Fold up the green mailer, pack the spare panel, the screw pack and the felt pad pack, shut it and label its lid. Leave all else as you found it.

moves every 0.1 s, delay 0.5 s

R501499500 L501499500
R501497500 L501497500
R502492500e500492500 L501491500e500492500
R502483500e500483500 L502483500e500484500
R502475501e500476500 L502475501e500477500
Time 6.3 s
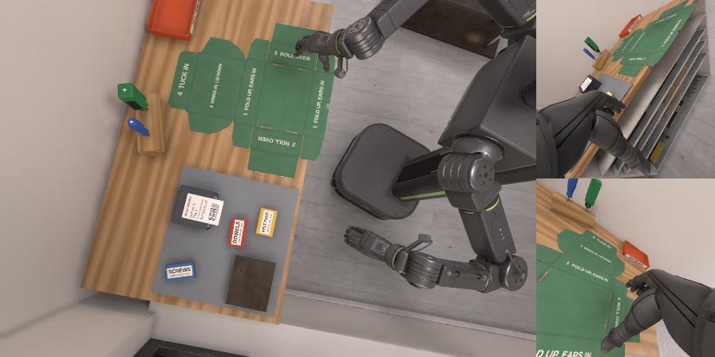C583 R538708362500600500415500552080t513490603i518589604m503590605r489590602l476588586e619650395 L577728235500600500585500448080t513510603i518411604m503411605r489410602l476412586e664712215

R502469501e501473499 L502469501e499473498
R501470501e500474499 L501470500e498473498
R501471500e500475499 L501472500e499474499
R501474500e499476500 L501475500e500475500
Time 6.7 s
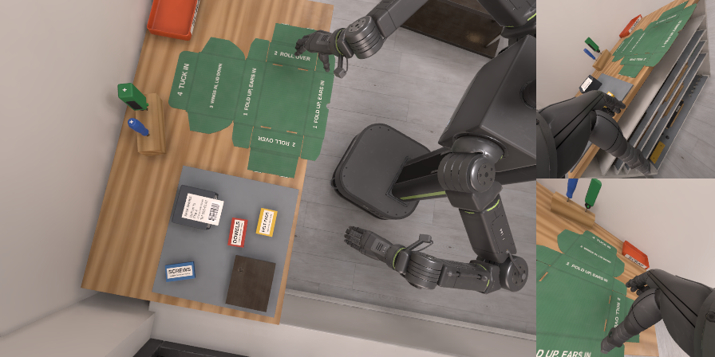C583 R538706362500600500415500552080t513490603i518589604m503590605r489590602l476588586e619650395 L577726235500600500585500448080t513510603i518411604m503411605r489410602l476412586e664712215

R502475500e500475500 L501474501e500475500
R502474501e500474500 L501474501e500475500
R502474501e500474499 L502473501e500474500
R501475500e499475499 L502475500e501475500
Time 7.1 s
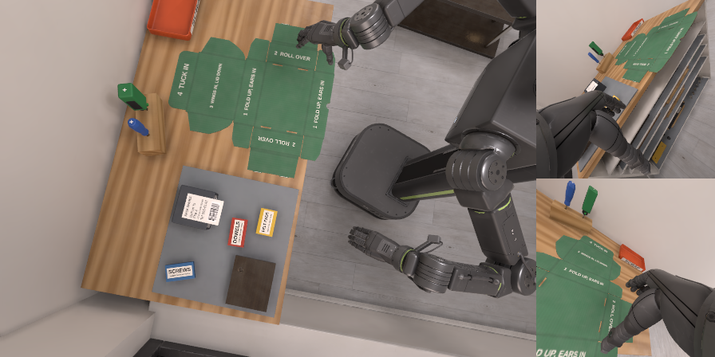C583 R538696362500600500415500552080t513490603i518589604m503590605r489590602l476588586e619641395 L577716235500600500585500448080t513510603i518411604m503411605r489410602l476412586e664702215

R501480500e498478500 L502480500e502477502
R501488500e498485500 Le502485502
hold
hold
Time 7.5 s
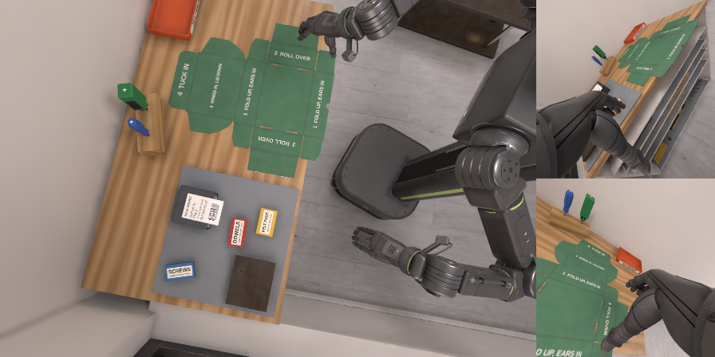C583 R538687362500600500415500552080t513490603i518589604m503590605r489590602l476588586e619632395 L577707235500600500585500448080t513510603i518411604m503411605r489410602l476412586e663693215

hold
hold
hold
B501503506
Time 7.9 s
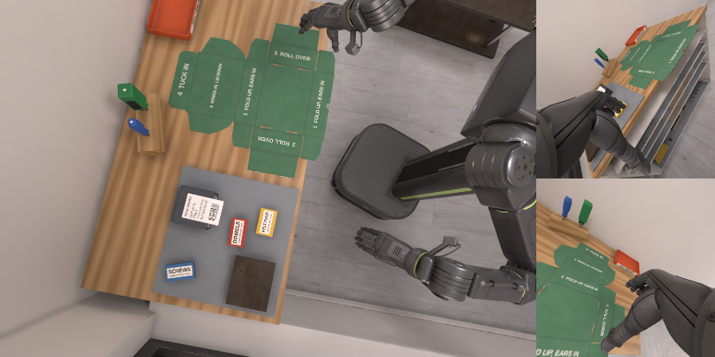C583 R538681362500600500415500552080t513490603i518589604m503590605r489590602l476588586e619624395 L577701235500600500585500448080t513510603i518411604m503411605r489410602l476412586e664685215

B504509518
L500499499 B507517534
B509524547
B511530558
B512534565
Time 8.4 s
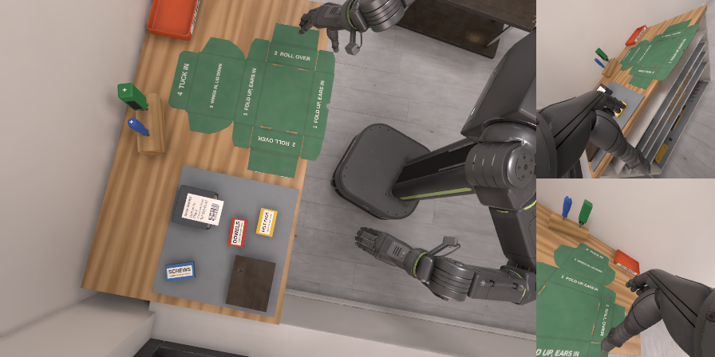C583 R538681362500600500415500552080t513490603i518589604m503590605r489590602l476588586e619623395 L577701235500600500585500448080t513510603i518411604m503411605r489410602l476412586e664685215

B512536570
B512537571
B512535568
B511532561
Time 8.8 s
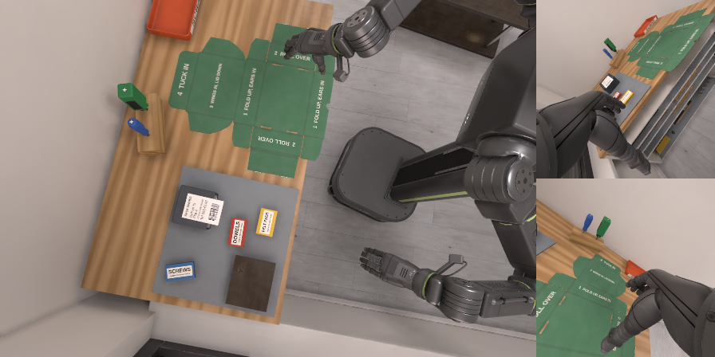C583 R526681341500600500409500542080t513490603i518589604m503590605r489590602l476588586e606623385 L580701220500600500591500458080t513510603i518411604m503411605r489410602l476412586e668685211

R502499503 B509527552
B508520541
B505513527
B502506511
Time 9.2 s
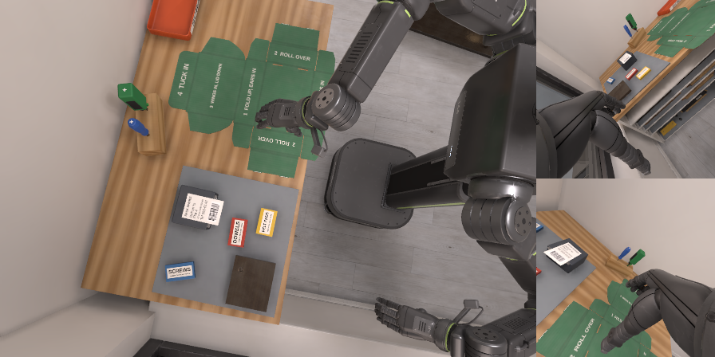C583 R511681298500600500402500522080t513490603i518589604m503590605r489590602l476588586e580623359 L589701191500600500598500478080t513510603i518411604m503411605r489410602l476412586e677685202

hold
hold
hold
hold
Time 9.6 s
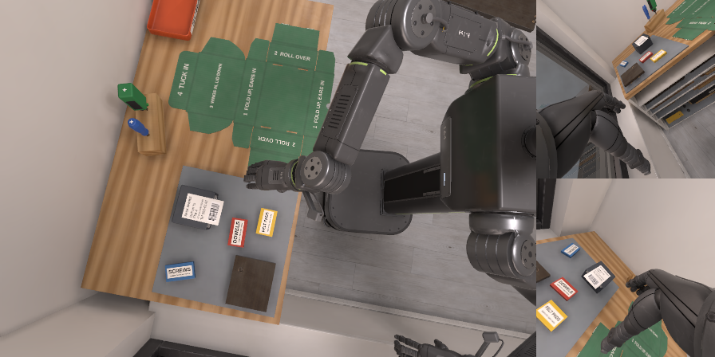C583 R506681267500600501400500507080t513490603i518589604m503590605r489590602l476588586e564623336 L599701173500600501600500493080t513510603i518411604m503411605r489410602l476412586e685685196

hold
hold
hold
hold
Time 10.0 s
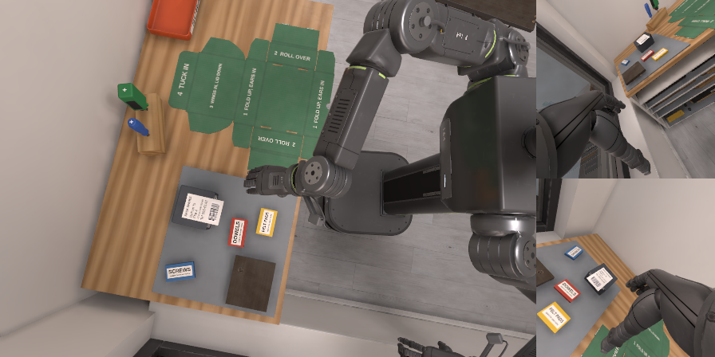C583 R506680267500600500400500506080t513490603i518589604m503590605r489590602l476588586e562623333 L600700173500600500600500494080t513510603i518411604m503411605r489410602l476412586e686685195

hold
Ri499500500m500490501r500495501l500499500
Ri497500500m500463490r500472498l501485506
Ri496500500m501450470r501448478l504459500
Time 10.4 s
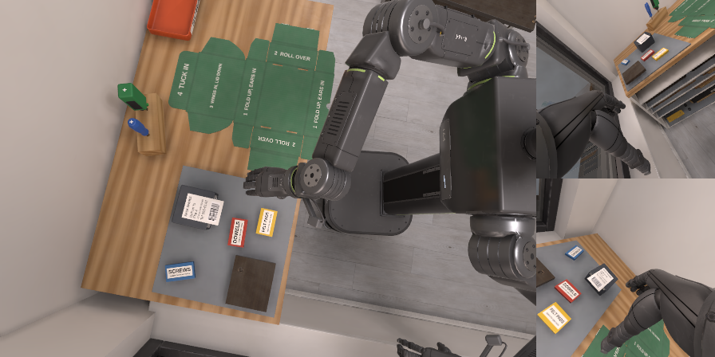C583 R506681266500600500400500506080t513490603i518589604m503590605r489590602l476588586e562623333 L600701172500600500600500494080t513510603i518411604m503411605r489410602l476412586e686685195

Ri496500500m502461461r502452460l506447479
Rm502481469r501472457l504461462
Rm501496486l502484465
Rm500498494r501499492l500500482
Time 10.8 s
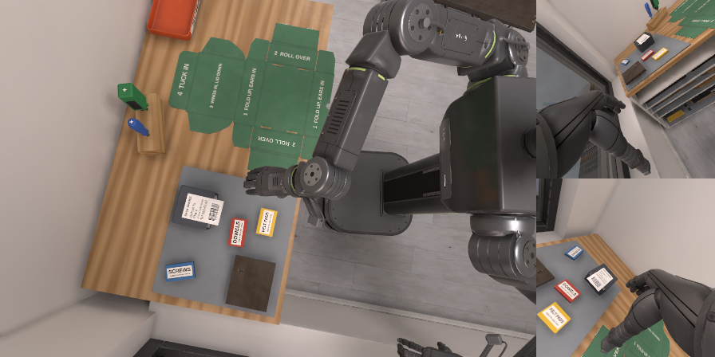C583 R506681266500600500400500506080t513490603i518589604m503588605r489589602l476588586e562623333 L600701172500600500600500494080t513510603i518411604m503411605r489410602l476412586e686685195

Rm500500496r500500498l500500494
R502500500499500500500r500500498l500501498
R504502496495501497500l501500498
R508507489487504493500
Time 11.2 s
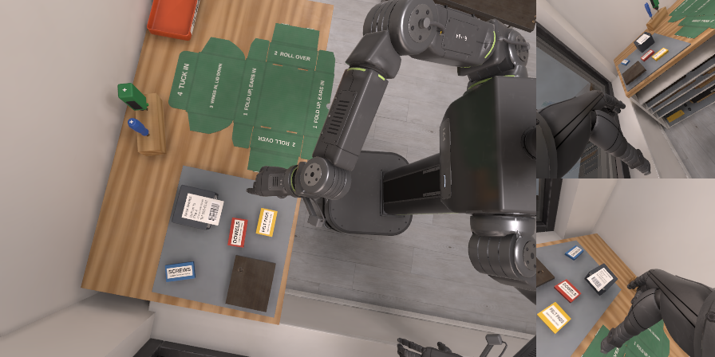C583 R506681266500600500400500506060t513490603i513588604m505537567r491534562l482532562e562623333 L600701172500600500600500494080t513510603i518411604m503411605r489410602l476412586e686685195

R514511479477508487500
R519512469466512479500
R522507462455518471500
R521498460446525463500
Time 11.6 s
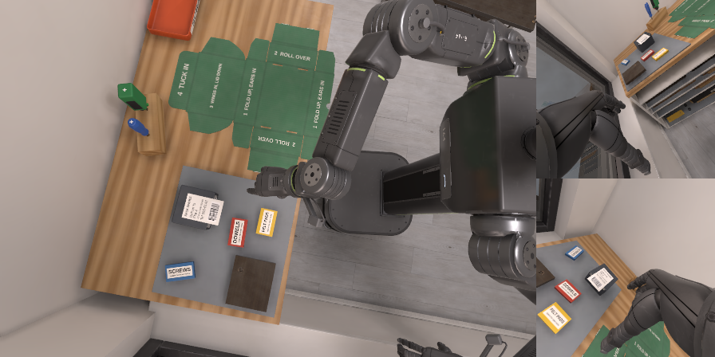C583 R506681266500600500400500506060t513489603i513588604m505537563r491534557l482533551e562623333 L600701172500600500600500494080t513510603i518411604m503411605r489410602l476412586e686685195

R516485464440532453500e487558529
R503472475435538443500e491567533
R484462494432544434500e497576536 Le500501500
R461458522430548425500e506582539
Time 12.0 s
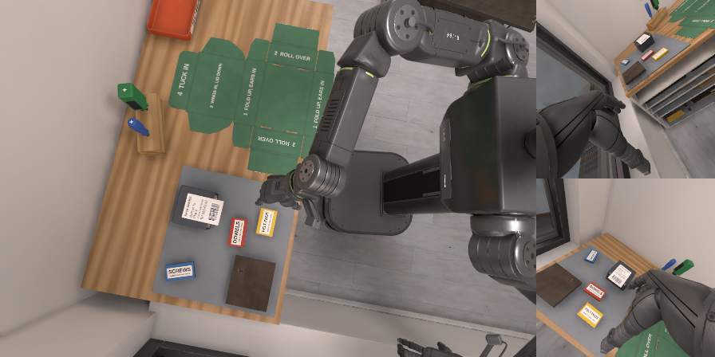C583 R512685256517593469403522513060t513489603i513588604m505537563r492533556l482533550e560629335 L600701172500600500600500494080t513510603i518411604m503411605r489410602l476412586e686685195

R439466556428549417500e515585540
R421484592426548412500e527585542
R414511626424547411500e538582542
R419541655422545413500e548577541
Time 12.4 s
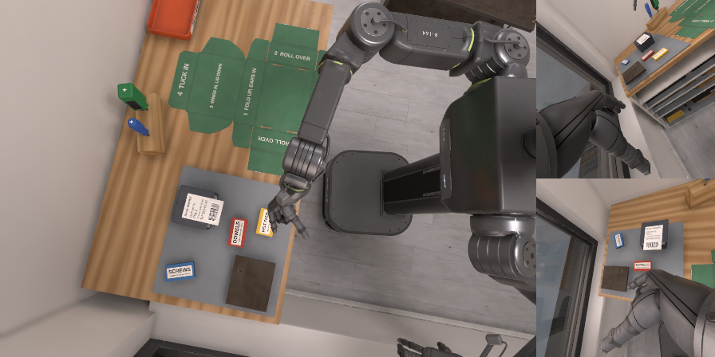C583 R517677241529529409441581507060t513489603i513588604m505537563r492533556l482533550e555647344 L600701172500600500600500494080t513510603i518411604m503411605r489410602l476412586e686685195

R435569675421543418500e557570539
R459590685420543427500
R487602686422543437500
R514604678426543447500
